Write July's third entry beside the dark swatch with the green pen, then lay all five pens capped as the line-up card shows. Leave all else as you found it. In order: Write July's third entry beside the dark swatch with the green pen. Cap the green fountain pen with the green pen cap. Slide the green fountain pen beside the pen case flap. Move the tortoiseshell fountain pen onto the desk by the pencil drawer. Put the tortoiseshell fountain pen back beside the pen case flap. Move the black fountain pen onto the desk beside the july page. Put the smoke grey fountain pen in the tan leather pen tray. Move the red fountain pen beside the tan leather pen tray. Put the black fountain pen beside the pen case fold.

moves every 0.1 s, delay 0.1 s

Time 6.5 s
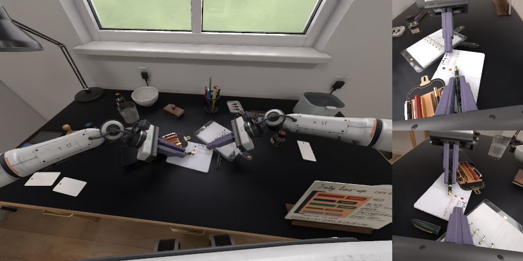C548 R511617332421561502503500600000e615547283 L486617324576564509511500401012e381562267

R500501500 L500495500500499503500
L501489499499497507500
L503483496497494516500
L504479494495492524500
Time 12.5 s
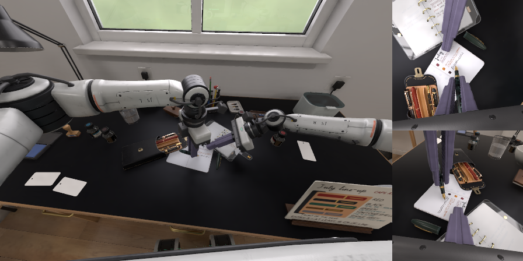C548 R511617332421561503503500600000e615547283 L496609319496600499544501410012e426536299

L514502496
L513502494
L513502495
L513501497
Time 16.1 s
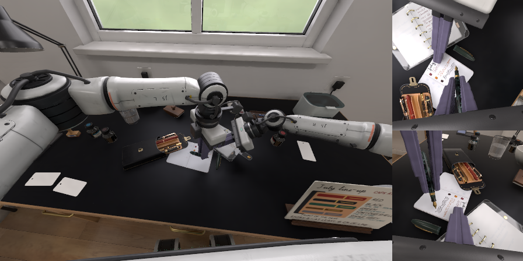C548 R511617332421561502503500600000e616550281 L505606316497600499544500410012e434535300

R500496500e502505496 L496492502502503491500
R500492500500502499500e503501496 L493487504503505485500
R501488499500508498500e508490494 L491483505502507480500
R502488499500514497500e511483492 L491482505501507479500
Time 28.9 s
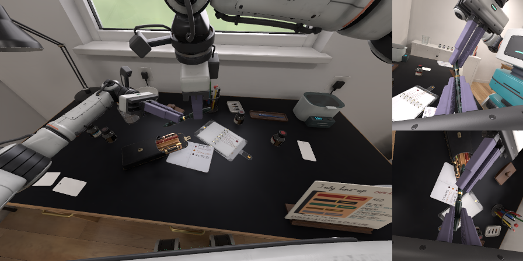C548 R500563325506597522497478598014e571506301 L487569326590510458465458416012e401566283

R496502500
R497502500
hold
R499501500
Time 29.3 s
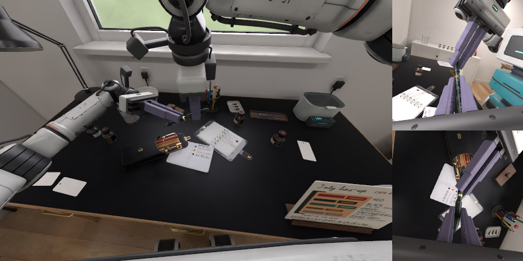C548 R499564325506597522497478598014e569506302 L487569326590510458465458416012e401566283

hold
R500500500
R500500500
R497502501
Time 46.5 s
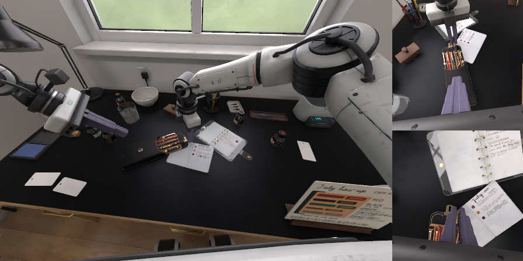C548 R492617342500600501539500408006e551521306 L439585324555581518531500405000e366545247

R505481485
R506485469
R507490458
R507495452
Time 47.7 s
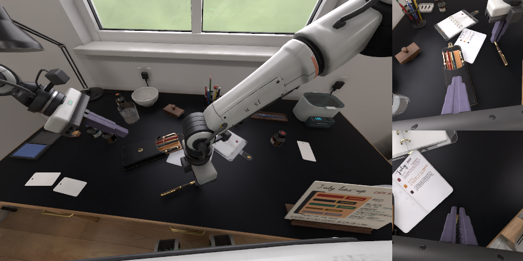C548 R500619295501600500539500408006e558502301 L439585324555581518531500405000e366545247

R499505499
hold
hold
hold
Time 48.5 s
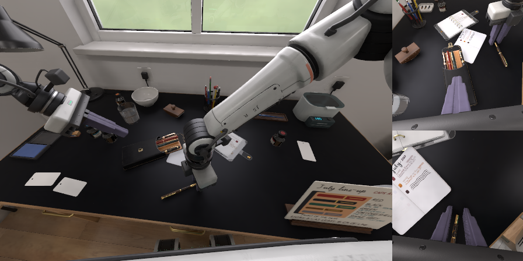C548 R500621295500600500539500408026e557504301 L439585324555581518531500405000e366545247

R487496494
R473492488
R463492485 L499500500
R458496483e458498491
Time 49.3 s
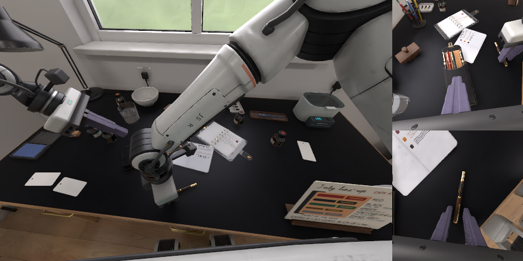C548 R476617285500600500539500408026e534502296 L439585324555582518531500405000e366545248

hold
hold
R501503500
R501506500
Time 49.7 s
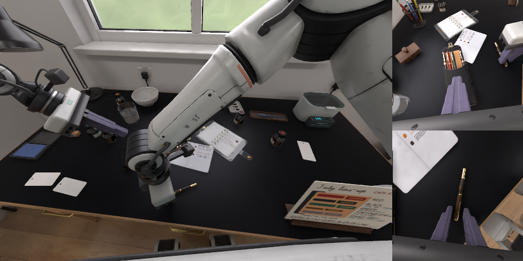C548 R476618284500600500539500408026e533502295 L439585324555581518531500405000e366545248

R500507500e495502499
R500506500e495501498
R500503500e498500499
Re500500500
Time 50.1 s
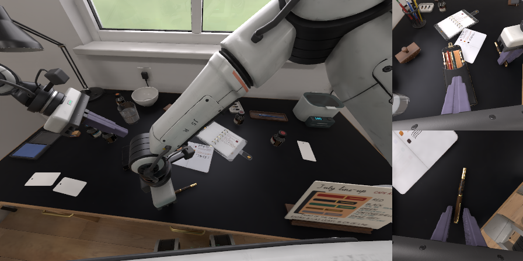C548 R476620284500600500539500408026e531503295 L439585324555582518531500405000e366545247

R500500500500500500474
R500500500
hold
hold
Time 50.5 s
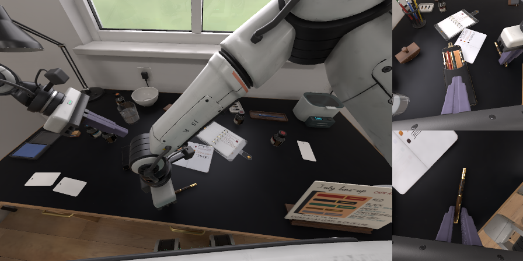C548 R476620284500600500539500408010e531503295 L439585324555581518531500405000e366545247

hold
hold
hold
hold
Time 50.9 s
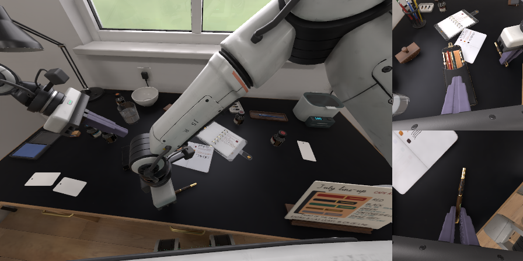C548 R476620284500600500539500408010e531503295 L439585324555581518531500405000e366545247

R500491502500498500500
R501483505500494500500
R502481510500481500500
R503482514500468500500
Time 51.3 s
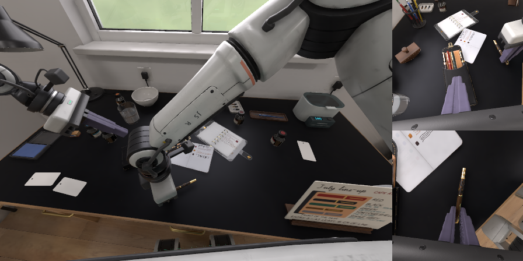C548 R476615286500600500546500411010e533501295 L439585324555581518531500405000e366545248

R504484519500461499500
R504487522500458499500
R504489524500456500500
R505491526500455500500
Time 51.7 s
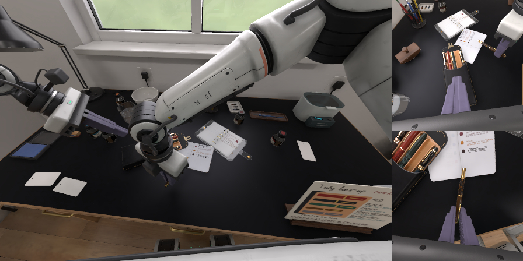C548 R478609295500600500589500454010e542504299 L439585324555581518531500405000e366545247

R505493528500454500500
R505495529500453500500
R505497530500452500500
R505498530500452500500
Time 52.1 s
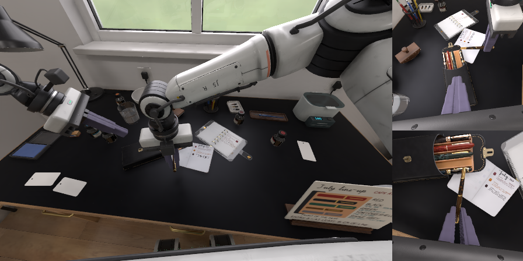C548 R480606307500600499597500524010e549511303 L439585324555581518531500405000e366545247

R506499529500452500500
R506499529501452501500
R505501529500453501500
R505502529500454500500
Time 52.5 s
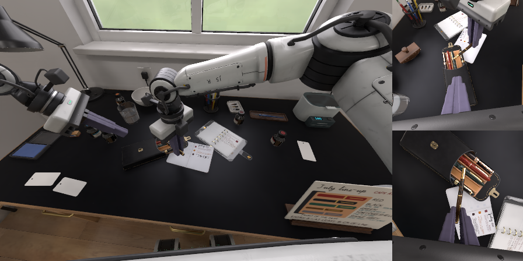C548 R483605321500600499556500583010e553517306 L439585324555582518531500405000e366545247

R505504527501455500500e499509502
R504505526501457500500
R504506524501459500500
R504508522500463500500
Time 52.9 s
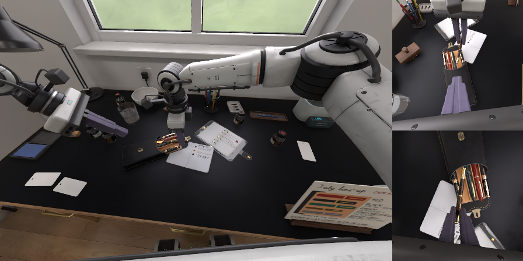C548 R485607333501600500491501600010e553523307 L439585324555581518531500405000e366545248

R504510518500476500500
R502514514501489500500
R500519507
R498520501
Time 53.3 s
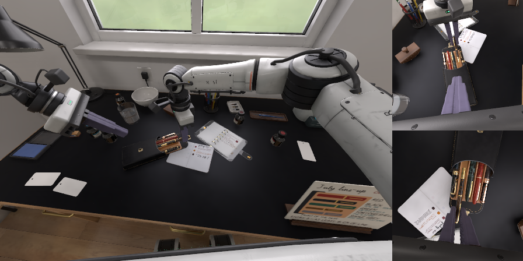C548 R486613340501600500462500592010e551528307 L439585324555582518531500405000e366545247

R497514499
R496507498500500500512
R497503498
hold
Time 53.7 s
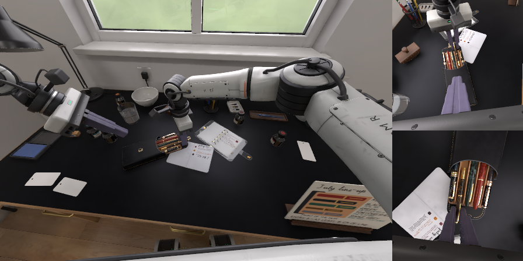C548 R485618339501600500461500592010e550532307 L439585324555582518531500405000e366545247

hold
hold
hold
R502499501
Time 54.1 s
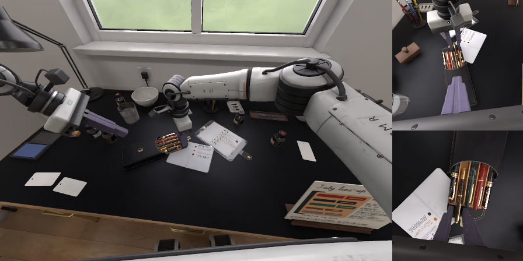C548 R485618339501600500461500592022e549532307 L439585324555581518531500405000e366545247

R513494506
R524490510
R526493511
R522498508
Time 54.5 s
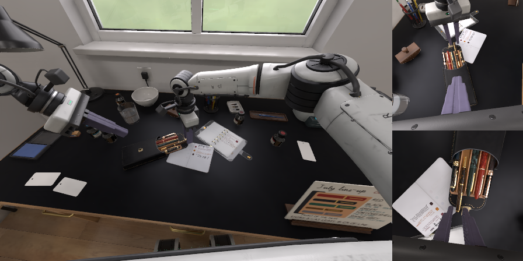C548 R492616342501600500462500592022e554531308 L439585324555581518531500405000e366545247

R514503497
R505507487500500500500
R492507486
R481504489
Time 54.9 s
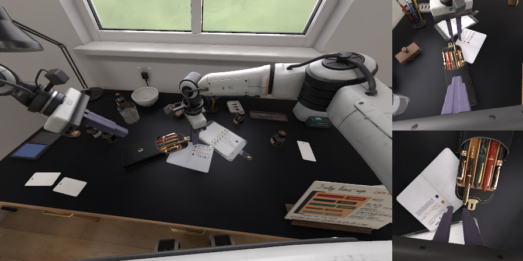C548 R496617340501600500461500592022e561530308 L439585324555581518531500405000e366545247

R475502489
R476500490
R484500493
R492500496
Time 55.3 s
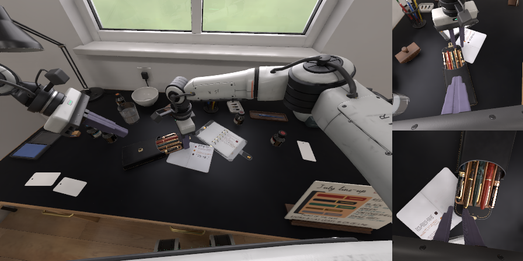C548 R486618336501600500461500592022e553531308 L439585324555582518531500405000e366545247

R497500499
hold
hold
hold
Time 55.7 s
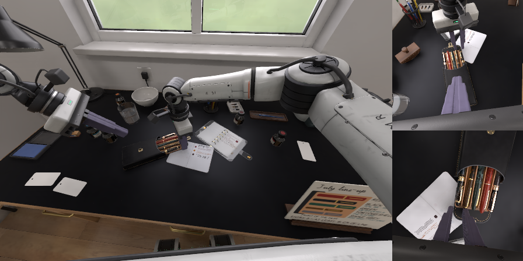C548 R485618335501600500461500592022e551531307 L439585324555581518531500405000e366545247

R503494501
R507489503500501500500
R506490503500508500500
R502494501500517500500e502492499
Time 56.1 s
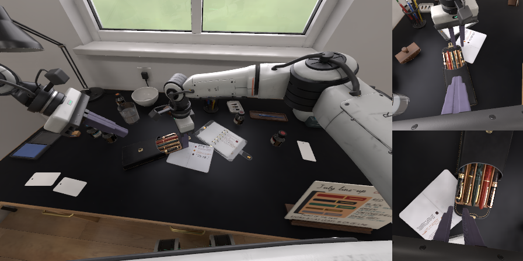C548 R487615336501600500464500593022e553530308 L439585324555581518531500405000e366545247

R500495499501526501500
R500495499502532502500
R499494498505537504500
R497493497507542506500
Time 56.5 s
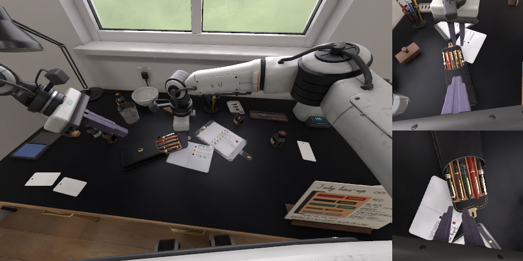C548 R487613336499600503506497600022e555527307 L439585324555581518531500405000e366545247

R496493495508546509500
R496495494508547511500
R495497494506547513500e505485497
R494497494505546514500
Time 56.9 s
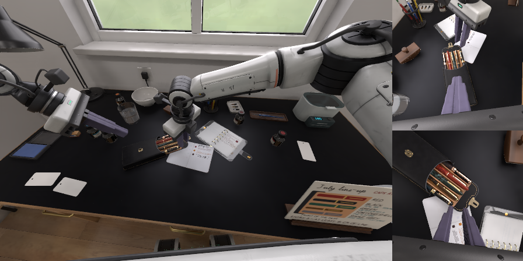C548 R485610333492598519569492572022e560520306 L439585324555581518531500405000e366545247

R493498494505546516500
R493500494504545518500e506510502
R493500494503545520500e511527505
R494501495503546522500e509529505
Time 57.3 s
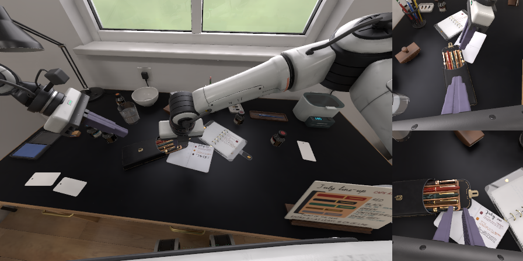C548 R482609331485593534599512510022e561518306 L439585324555581518531500405000e366545248

R493502495502545524500e501522503
R492503496501542524500e501522503
R493504497500538523500e498526502
R494504498498533521500e502536501 Le500501500
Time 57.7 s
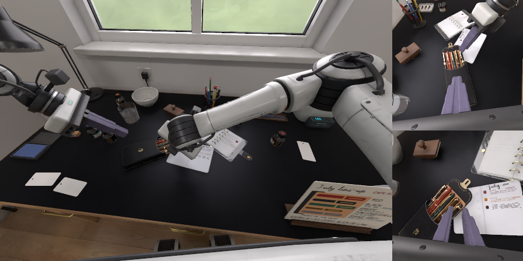C548 R479611328480586548574545450022e563530308 L439585324555581518531500405000e366545247

R495504498496527518500e505546498
R497503500496522514500e504546495
R499503500497516509500e502542493
R500502500498508504500
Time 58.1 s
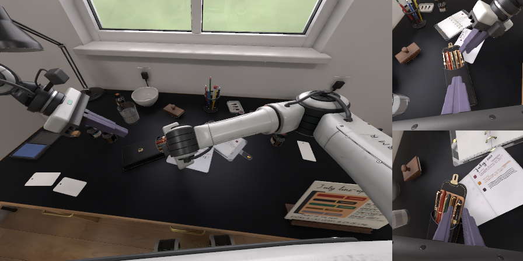C548 R477612328479583551537556425022e565548307 L439585324555581518531500405000e366545247

hold
hold
R498506504e499512497
R496511507501500500500e498520495
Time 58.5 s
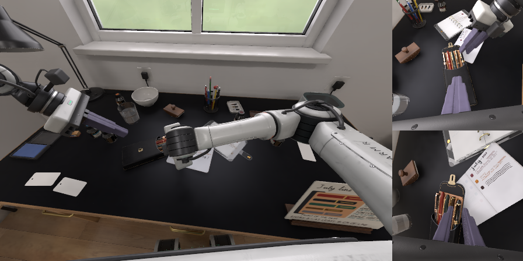C548 R477612328479583552532556423022e565553306 L439585324555581518531500405000e366545247

R497511506e498515496
R498507504
R498504503
R499503502
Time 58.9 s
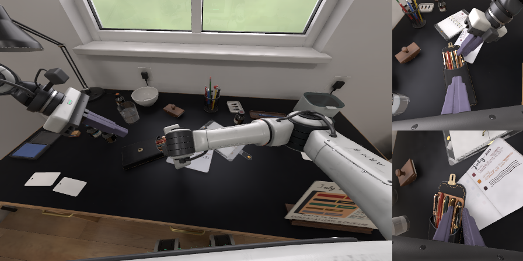C548 R476616331479583552532556424022e564559304 L439585324555582518531500405000e366545247

hold
hold
R500500499500500500478
hold
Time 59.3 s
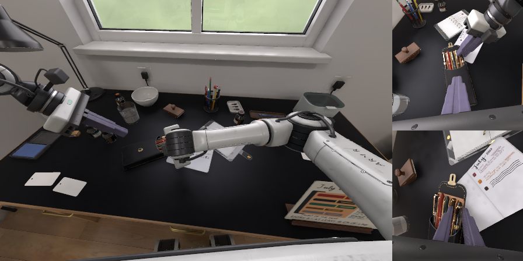C548 R475617331479583552532556424022e564560304 L439585324555581518531500405000e366545247

hold
hold
hold
hold
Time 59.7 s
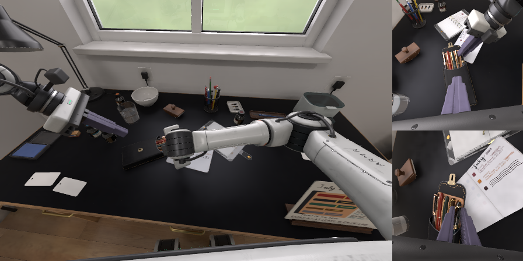C548 R475617331479583552532556424014e564560304 L439585324555581518531500405000e366545247

hold
R501500501
R502499501
R506498503
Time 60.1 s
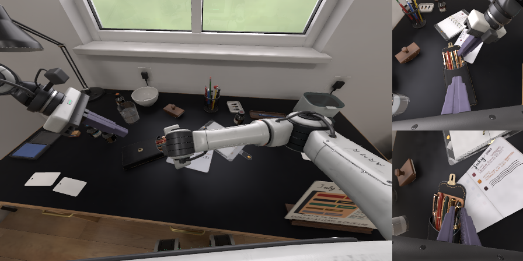C548 R476617331479583552532556424014e564560304 L439585324555581518531500405000e366545248

R508498504
R506499503
hold
R500500500
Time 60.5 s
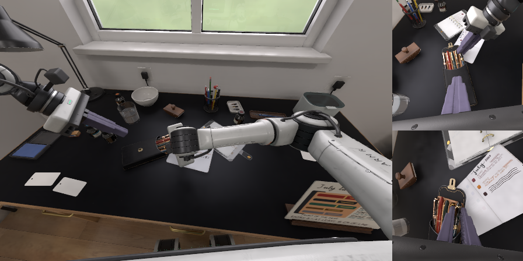C548 R478616332479583552532556424014e567559304 L439585324555581518531500405000e366545247

hold
R502500501
R512500505
R523500510500499500500
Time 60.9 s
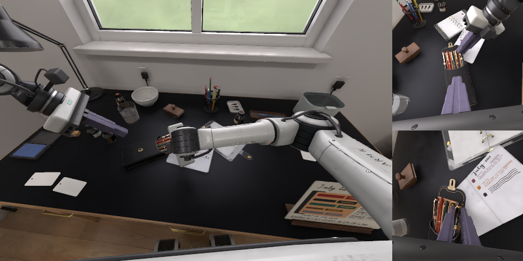C548 R479616332479583552532556424014e567559304 L439585324555581518531500405000e366545247

R532500513
R534498514e534492494
R525492511
R513485503499500499500
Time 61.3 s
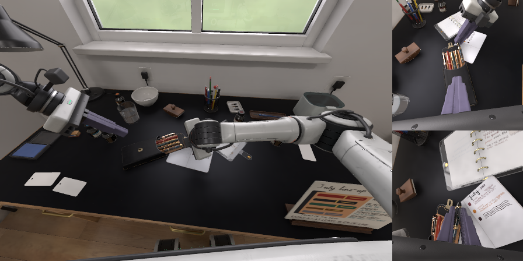C548 R493615338479583552533556424014e581557302 L439585324555581518531500405000e366545247

R502482485493501497500
R495485467487501494500
R488490456483500492500e471487511
R484496450480500492500
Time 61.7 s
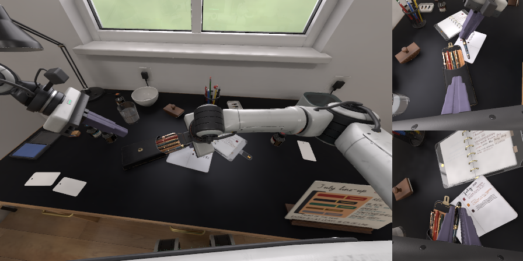C548 R493608329484590540535544417014e580552303 L439585324555581518531500405000e366545248

R481503448480500492500
R481510450480500492500
R485519460482500492500
R489526471485500494500
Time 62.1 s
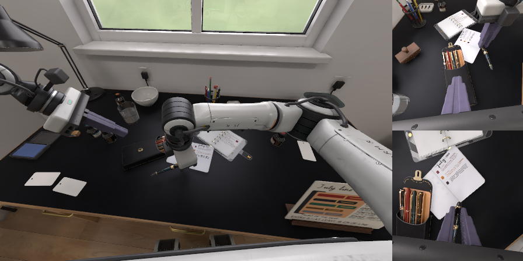C548 R485611307496599511539512409014e564552306 L439585324555582518531500405000e366545248

R494521485491500497500
R498512496497500500512
R500505500
R500502500
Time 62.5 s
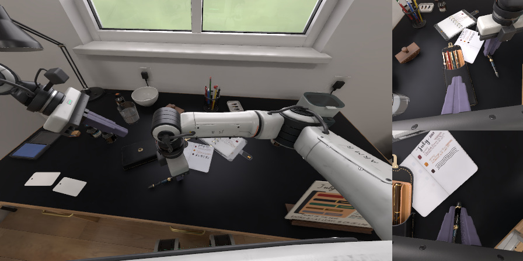C548 R483619301500600500539500408014e557557305 L439585324555582518531500405000e366545248

hold
hold
hold
hold
